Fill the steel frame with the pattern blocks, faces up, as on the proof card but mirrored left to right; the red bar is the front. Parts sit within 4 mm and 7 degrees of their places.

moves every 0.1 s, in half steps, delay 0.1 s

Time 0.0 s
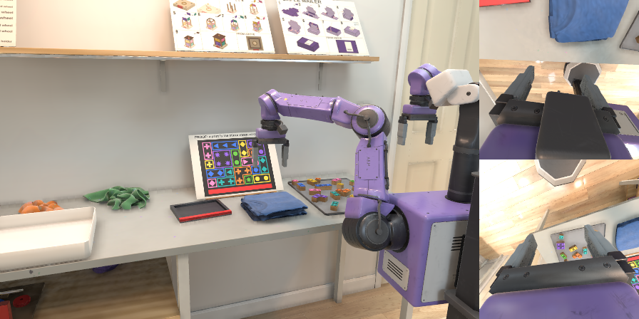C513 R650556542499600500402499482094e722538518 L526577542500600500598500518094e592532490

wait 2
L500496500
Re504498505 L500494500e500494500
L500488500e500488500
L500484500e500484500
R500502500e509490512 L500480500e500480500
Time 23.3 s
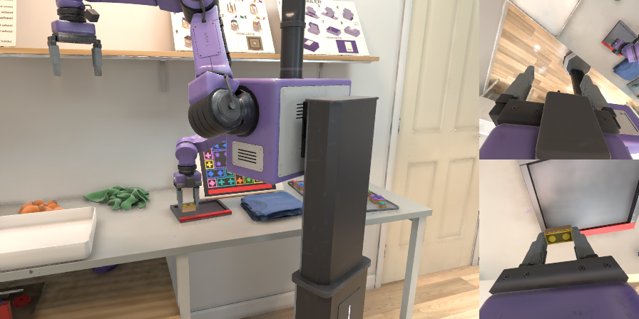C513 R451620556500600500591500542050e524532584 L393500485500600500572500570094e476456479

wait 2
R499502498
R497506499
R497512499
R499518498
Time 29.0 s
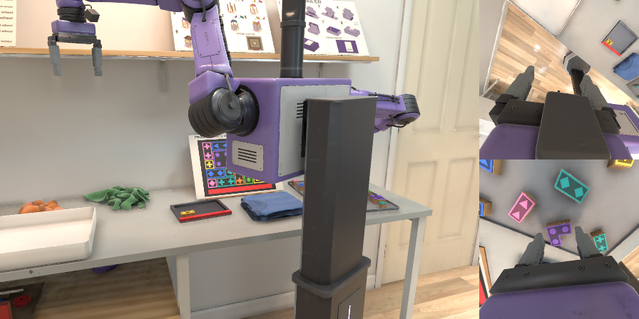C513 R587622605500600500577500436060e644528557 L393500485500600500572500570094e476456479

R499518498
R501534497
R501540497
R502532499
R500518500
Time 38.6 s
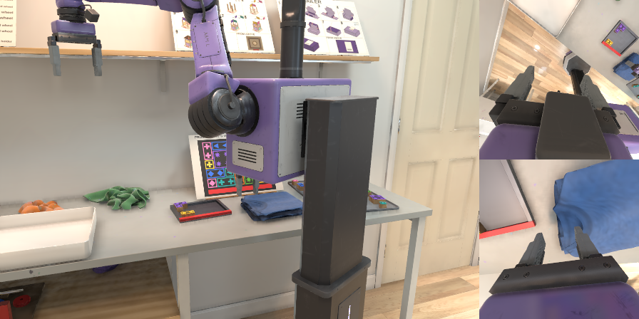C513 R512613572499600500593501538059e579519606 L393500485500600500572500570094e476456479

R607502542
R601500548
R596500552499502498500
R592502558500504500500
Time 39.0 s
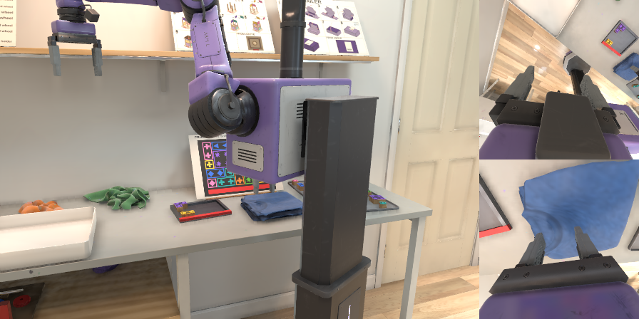C513 R528613579499600500593501536059e599519602 L393500485500600500572500570094e476456479

R588502564
R583502573
R579502580501502497500
R575502586501502497500
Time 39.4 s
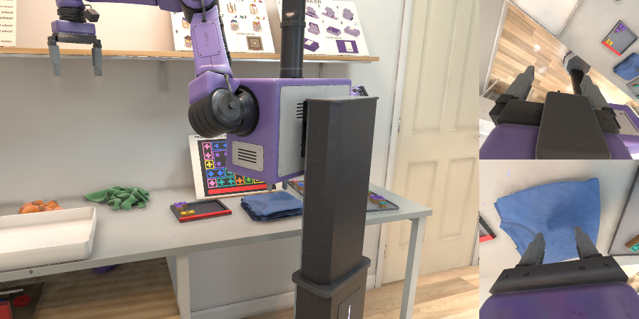C513 R541613590499600500594501535059e618523592 L393500485500600500572500570094e476456479

R571502592501504497500
R568500600
R564500606
R559500612500504500500
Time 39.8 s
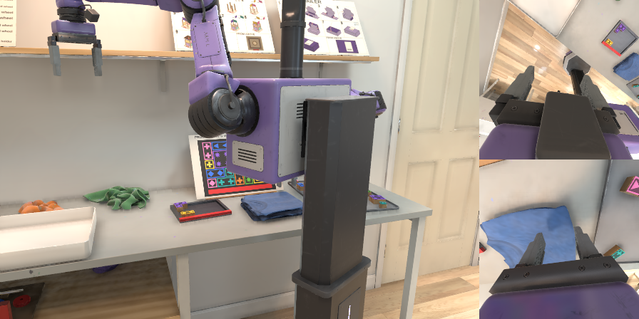C513 R552613604499600500594501533059e627526584 L393500485500600500572500570094e476456479

R553500617
R549500623
R545500629502502499500
R539500635502504499500
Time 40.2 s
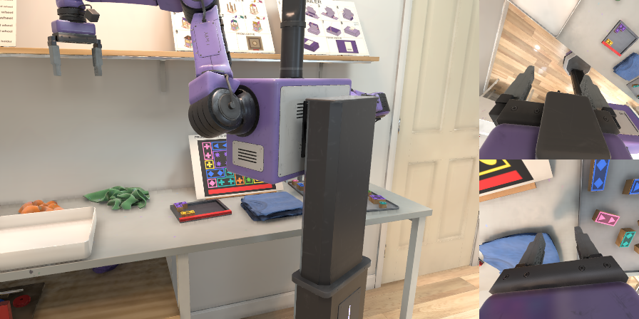C513 R560613623499600499595501532059e627527583 L393500485500600500572500570094e476456479

R535500641
R530504641
R525508639502502499500
R519516624502502499500e424480554
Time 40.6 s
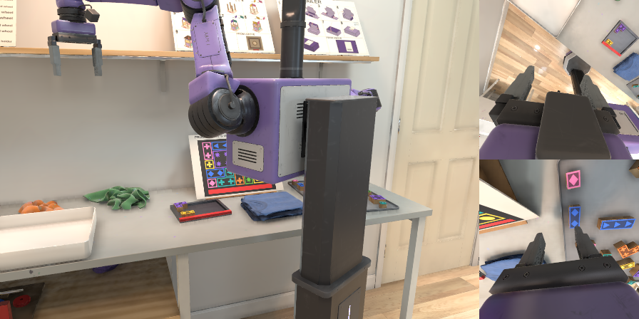C513 R565613641500600499595501530059e622524589 L393500485500600500572500570094e476456479

R515524608e422490548 Le499504498
R508532585502502499500e429502539 Le499502498
R506534564
R503534540
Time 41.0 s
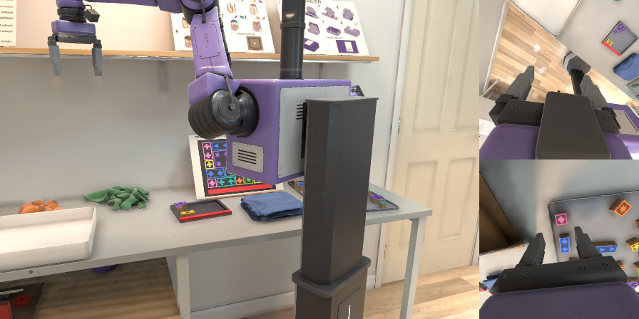C513 R567618659500600499596500529059e608521598 L393500486500600500572500570094e476456479

R503530523
R500520511
R501514504
hold
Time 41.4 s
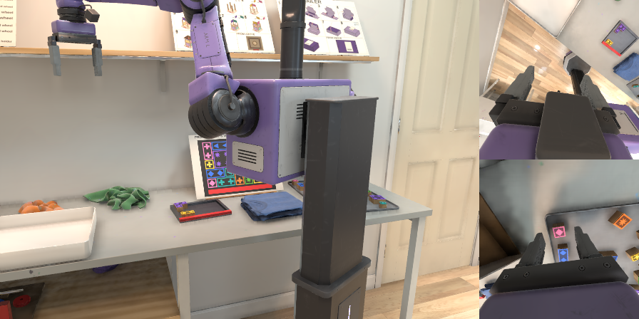C513 R568622662500600500596500529059e604523600 L393500486500600500572500570094e476456479

hold
hold
hold
R499502498500500500476
R501506497
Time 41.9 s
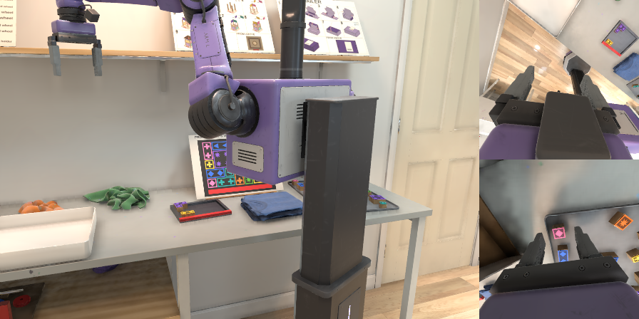C513 R568622662500600500596500529056e604523600 L393500485500600500572500570094e476456479

R500518496
R501528497
R499532498
R500528500
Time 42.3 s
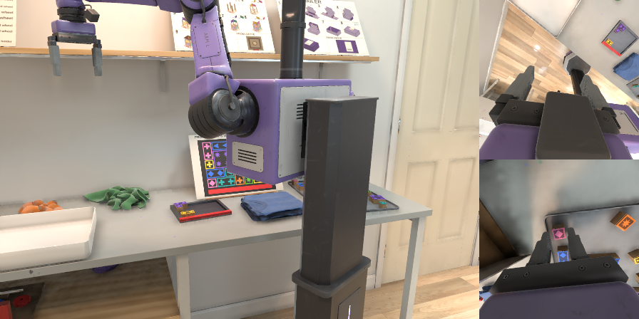C513 R568625662500600500596500529035e602524601 L393500485500600500572500570094e476456479

hold
hold
hold
hold
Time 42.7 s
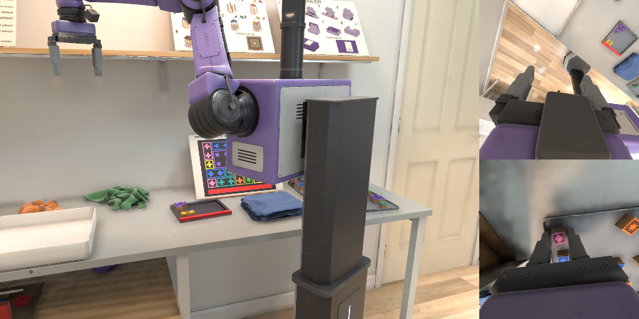C513 R568628662500600500596500529035e601525601 L393500485500600500572500570094e476456479

R500500500500500500493
hold
hold
R499500498500500500493
hold
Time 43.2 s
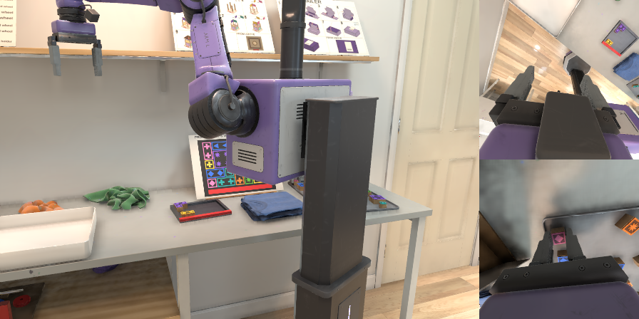C513 R568628662500600500596500529025e601525601 L393500486500600500572500570094e476456479

R499500498500500500493
R500496500
R500482500
R501464497
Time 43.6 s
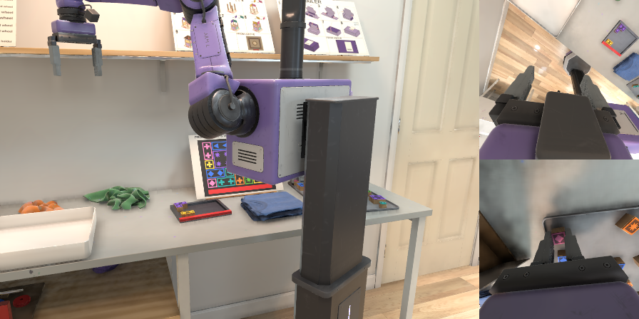C513 R568627662500600500596500529024e601525601 L393500485500600500572500570094e476456479

R502440484
R504424466
R505418431
R506422401500498500500
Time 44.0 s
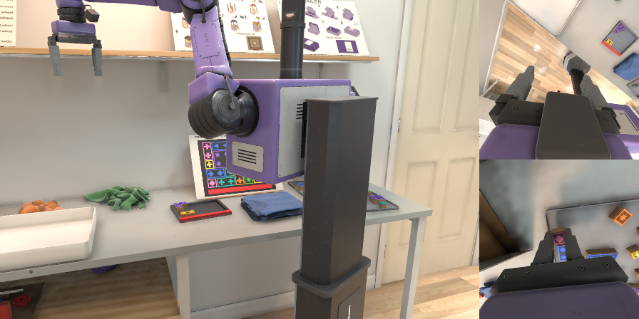C513 R568619659500600500596500529024e607522599 L393500486500600500572500570094e476456479

R503438372500496500500
R499456356e602538416
R493474352497496499500
R487486354497496499500
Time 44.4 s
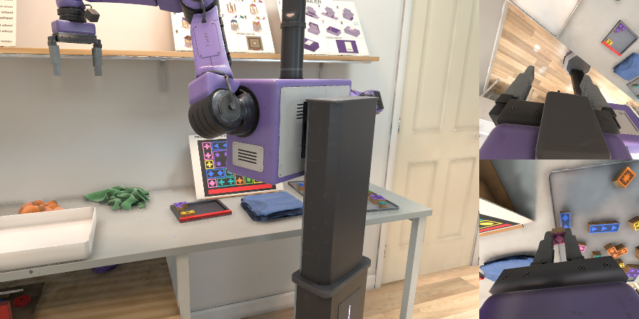C513 R568609637500600501595500531024e627526584 L393500485500600500572500570094e476456479

R481494361
R474498364498496501500
R466498371
R459500376498496501500
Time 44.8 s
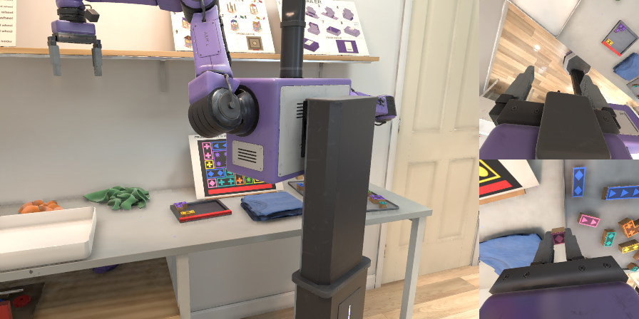C513 R564608617500600501594500533024e634530575 L393500485500600500572500570094e476456479

R454500383
R446500390499496498500
R438500398500496500500
R432500404500496500500
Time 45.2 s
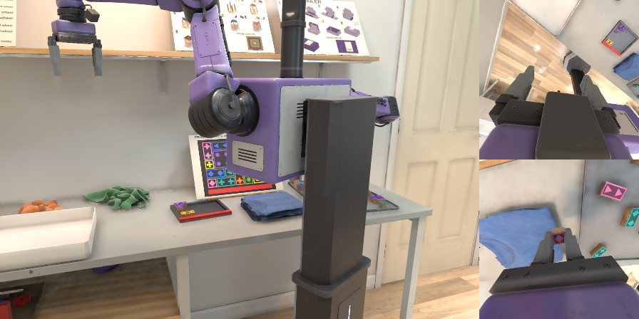C513 R556608599500600501594499534024e633529576 L393500485500600500572500570094e476456479

R424500412498496501500
R417498417498496501500
R411498423498496501500
R405500428498496501500
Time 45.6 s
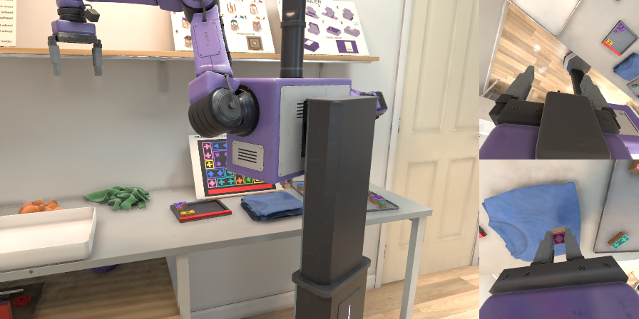C513 R544608586500600501593499536024e622524589 L393500485500600500572500570094e476456479

R397500435498496501500e352454589
R388500441498496501500
R380500447499496503500
R374500453499496503500
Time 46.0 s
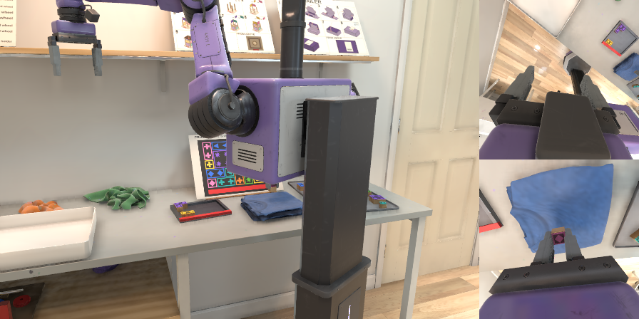C513 R527608577501600500592499538024e599517602 L393500485500600500572500570094e476456479

R365500459499496503500
R359500465499496503500
R357504471499496503500
R360510478499496503500
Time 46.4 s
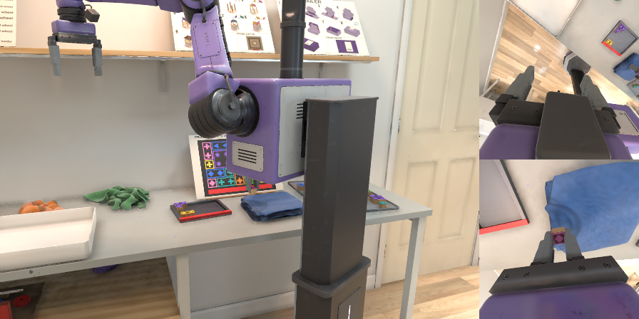C513 R507608572501600500592499540024e573516606 L393500485500600500572500570094e476456479

R371522484499496503500
R389534490
R412542494
R433546499499498503500
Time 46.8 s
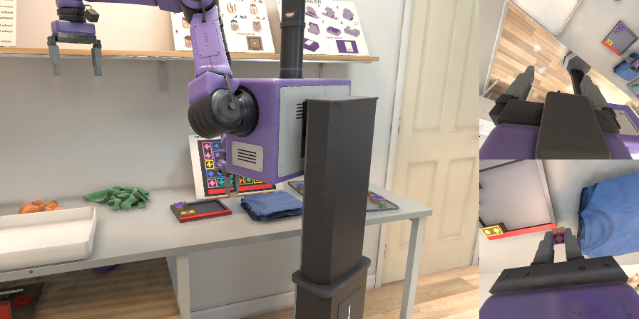C513 R489613570501600500591499542024e556520603 L393500485500600500572500570094e476456479

R455542501
R473536502
R487526501
R494516502
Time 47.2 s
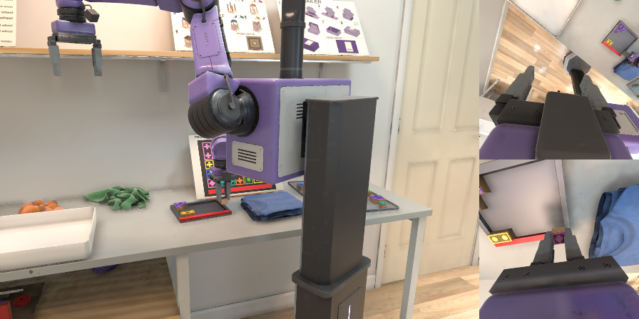C513 R483619570500600500590500543024e550524602 L393500485500600500572500570094e476456479

hold
hold
hold
hold
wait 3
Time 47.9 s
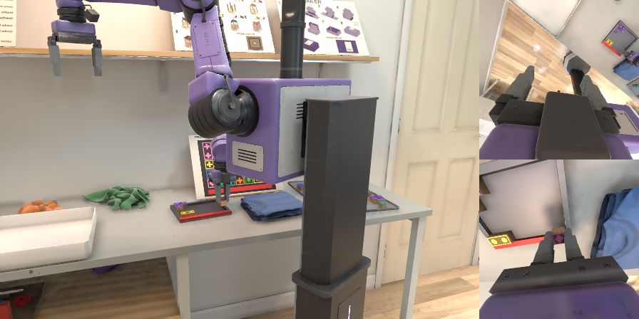C513 R483620570500600500591500543024e550525601 L393500485500600500572500570094e476456479

R499504503
R499508503
R499514503500502500500
R501520502
R500524500
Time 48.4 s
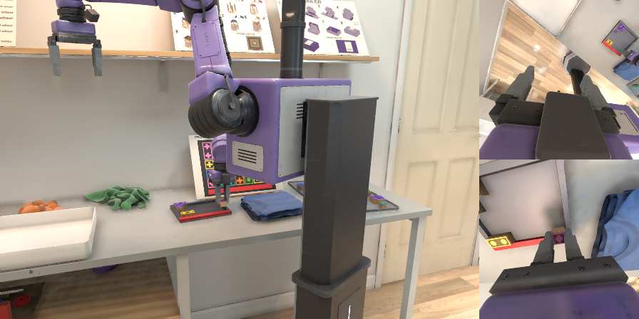C513 R483622571500600500591500542024e550526601 L393500485500600500572500570094e476456479

R500528500
R502526499
R504524499
R504516499
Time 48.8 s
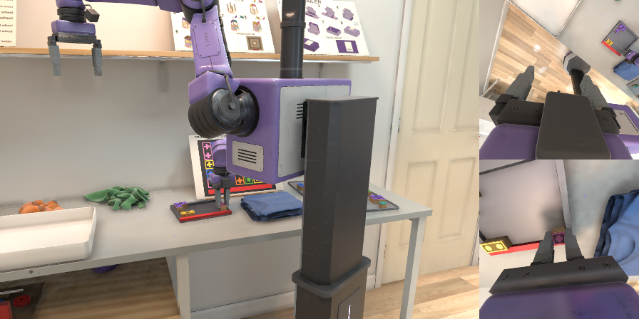C513 R483626571500600500591500542024e549528601 L393500485500600500572500570094e476456479

hold
R502504499
hold
hold
hold
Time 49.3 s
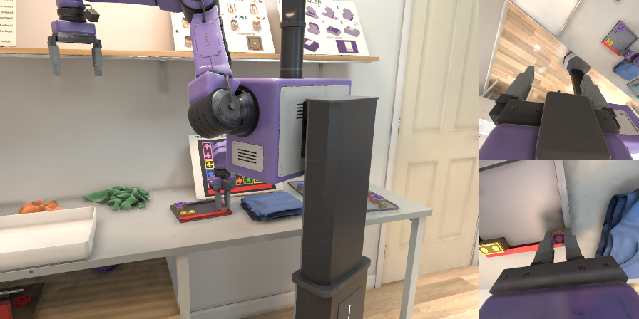C513 R483627570500600500591500542024e549529601 L393500485500600500572500570094e476456479

R500500500500500500510
hold
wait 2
R500492500
R500478500
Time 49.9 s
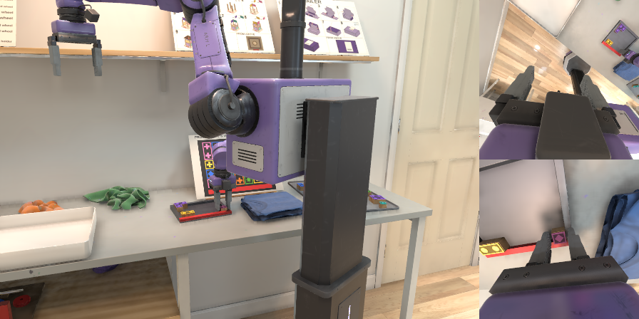C513 R483627570500600500591500542034e549529601 L393500485500600500572500570094e476456479

R509460507
R527448515
R554442532500498500500
R584444549
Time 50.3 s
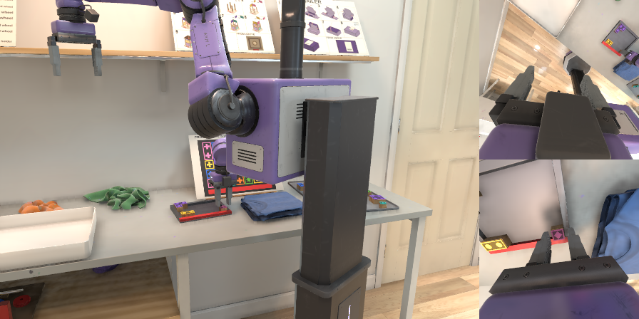C513 R485621572500600500591500542034e553524603 L393500485500600500572500570094e476456479

R607450563
R621462571500498500500
R629476576
R632488577
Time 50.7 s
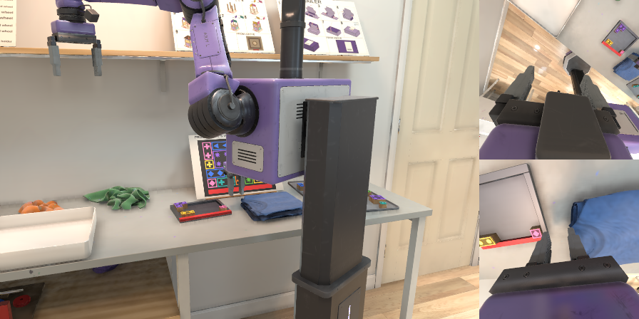C513 R501614581499600500590501543034e574518606 L393500485500600500572500570094e476456479

R634494578501498497500
R634498578
R634500578501496497500
R634502578
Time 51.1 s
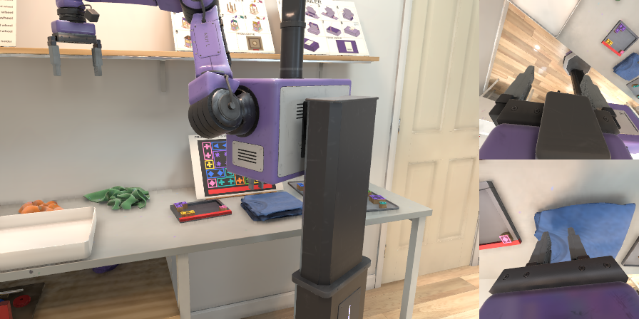C513 R522612593499600500590501544034e598517602 L393500485500600500572500570094e476456479

R634502578
R636502577499498498500
R636502577
R636502577499498498500e611548406
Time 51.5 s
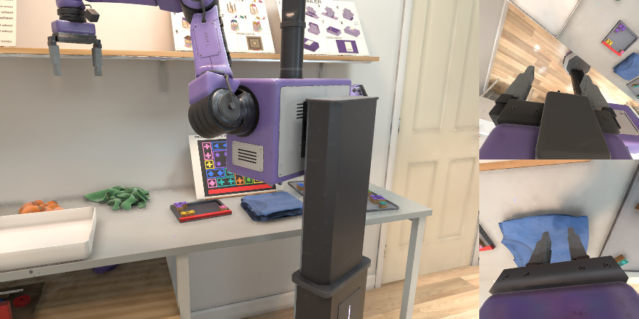C513 R542612605499600500589501545034e620523590 L393500485500600500572500570094e476456479

R637502579e591544408
R638502581501498497500
R639502580501498497500
R638502581
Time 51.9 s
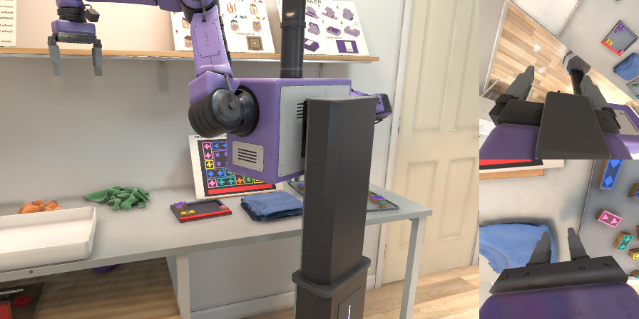C513 R563612616499600500589501546034e633530576 L393500485500600500572500570094e476456479

R639502580501498497500
R638502581
R638502581
R637500579501498497500
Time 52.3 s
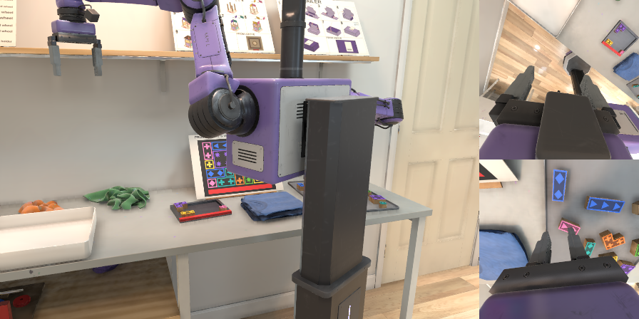C513 R584613628499600500588501547034e638532569 L393500485500600500572500570094e476456479

R637500579
R637500579
R635500580500498500500
R635498580
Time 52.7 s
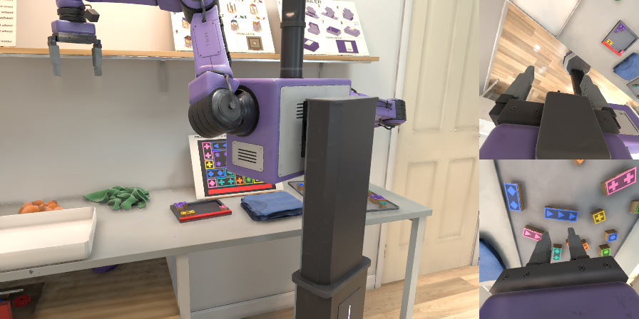C513 R605613640500600500588500547034e638531568 L393500485500600500572500570094e476456479

R632502577500496500500
R625506575
R613514567
R598524558
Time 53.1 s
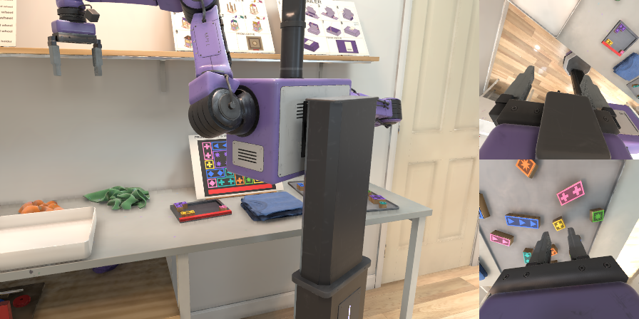C513 R625614652499600499587502549034e634530575 L393500485500600500572500570094e476456479

R579530548
R560534537
R543530528
R530524521
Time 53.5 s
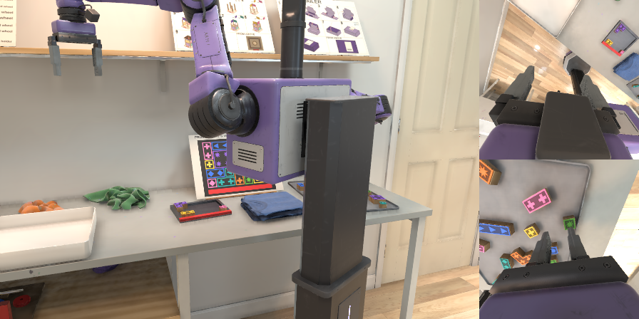C513 R637619658499600499587502549034e626528585 L393500485500600500572500570094e476456479

R519516516
R511510511
hold
R501504502502498499500
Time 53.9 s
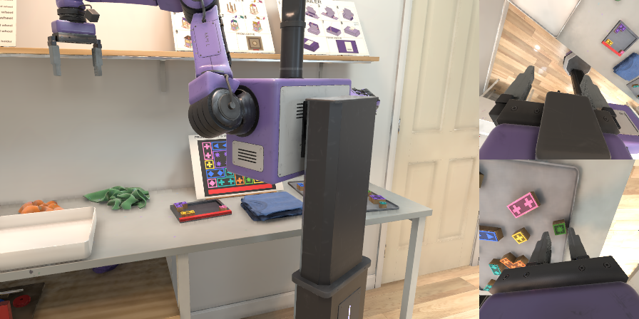C513 R640622660500600499587501549034e619525591 L393500486500600500572500570094e476456479

hold
hold
hold
hold
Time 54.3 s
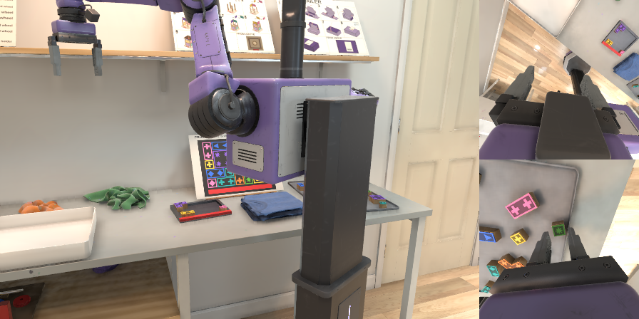C513 R640622660500600500587500550034e619525591 L393500485500600500572500570094e476456479

R501514497
R503530497
R503536497
R501532497
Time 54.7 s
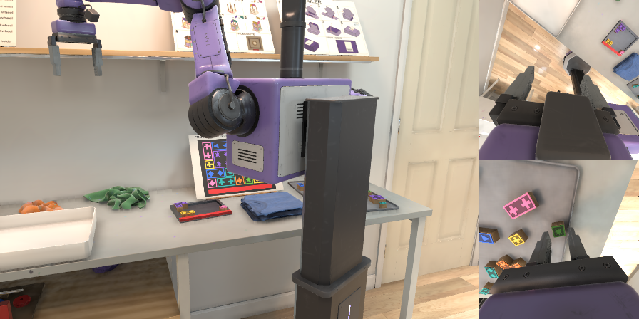C513 R640625660500600500587500550034e617526593 L393500485500600500572500570094e476456479

hold
hold
R500502500
hold
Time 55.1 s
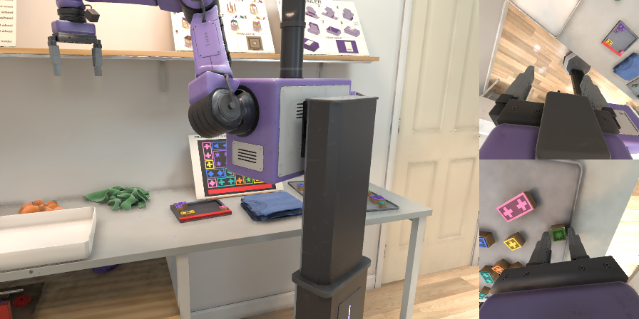C513 R640627660500600500587500550034e615527594 L393500486500600500572500570094e476456479

hold
hold
R500500500500500500493
hold
R500498500500500500493
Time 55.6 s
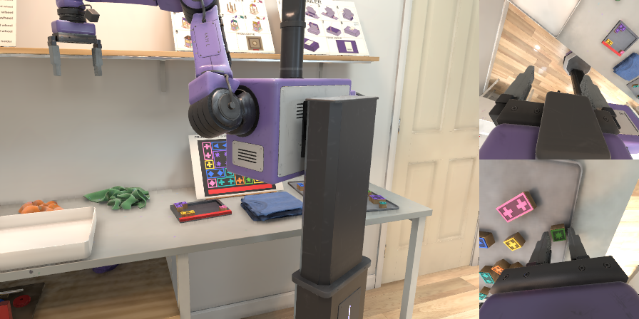C513 R640628660500600500587500550027e615527594 L393500486500600500572500570094e476456479

hold
R500496500500500500493
R500482500
R501466497
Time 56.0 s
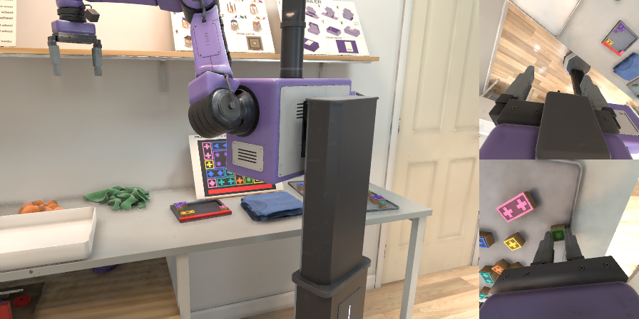C513 R640627660500600500587500550024e615527594 L393500485500600500572500570094e476456479

R497454493500498500500
R484458487498496501500
R478462487498494501500
R477460490500494500500
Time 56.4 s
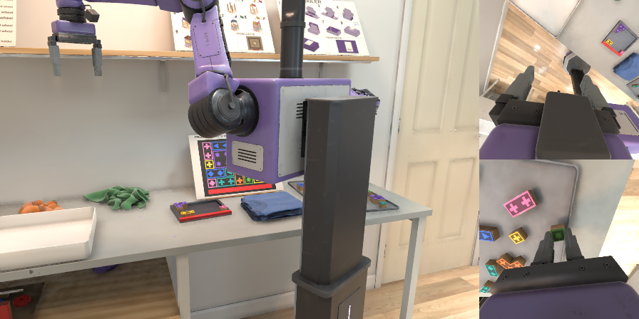C513 R640621659499600500586501551024e625527586 L393500485500600500572500570094e476456479

R463450482500490500500
R442440467502484499500
R415438450501478497500
R397444435501474497500
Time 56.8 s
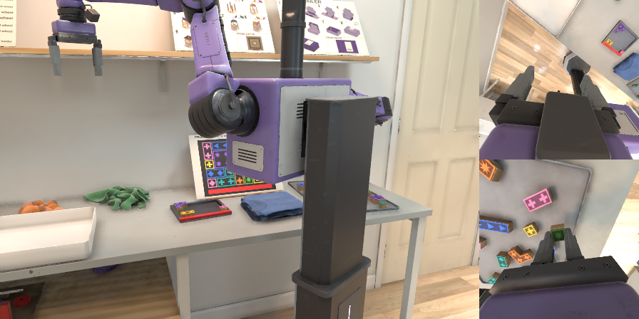C513 R632614656499600500583501556024e634532575 L393500486500600500572500570094e476456479

R383460428499472498500
R375478425500470500500
R371492424498468501500
R369498425498468501500
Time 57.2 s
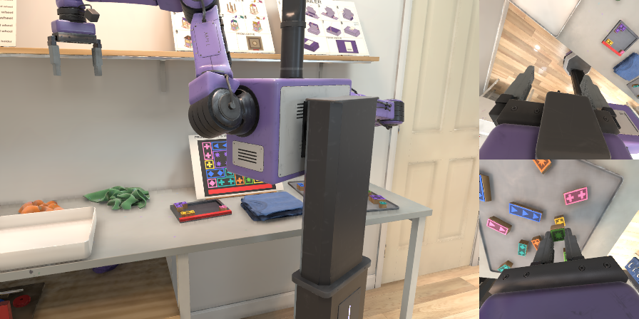C513 R615608646501600501574499568024e639532567 L393500485500600500572500570094e476456479

R368500423498468501500
R368500421498470501500
R369502421498470501500
R369502421498470501500
